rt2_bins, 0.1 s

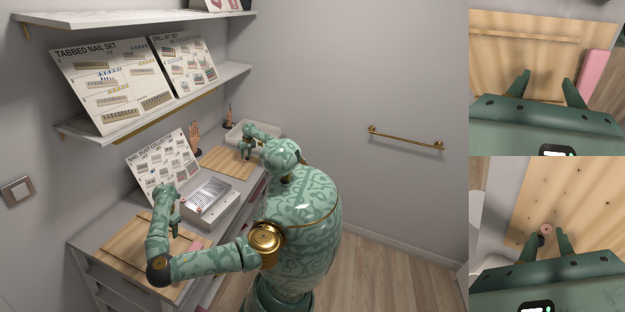R 491 -569 57, 0 0 -100, 74 68 0, 36. L 517 211 106, 1 0 -100, -99 13 -1, 64. Base. Camera 12 754 971, 33 -77 -55, -90 -43 7

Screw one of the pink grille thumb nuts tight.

0 128 128 124 128 128 128 172 128 128 128 128 128 128 106 128 128 128
